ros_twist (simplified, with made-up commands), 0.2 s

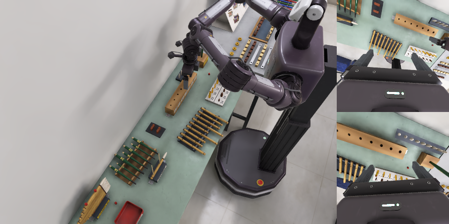R 534 -158 981, 0 0 -100, 19 -98 0, 110. L 500 108 1160, 0 0 -100, 0 -100 0, 110. Base. Camera 331 987 2220, 17 -52 -84, -96 -27 -3

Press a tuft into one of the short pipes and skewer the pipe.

right_twist: {linear: {x: 0.004, y: 0.007, z: 0.001}, angular: {x: 0.00, y: 0.00, z: 0.00}}
right_gripper: {position: 0.110}
left_twist: {linear: {x: 0.002, y: 0.010, z: -0.005}, angular: {x: 0.00, y: 0.00, z: 0.00}}
left_gripper: {position: 0.110}
cmd_vel: {linear: {x: 0.000, y: -0.001}, angular: {z: 0.00}}
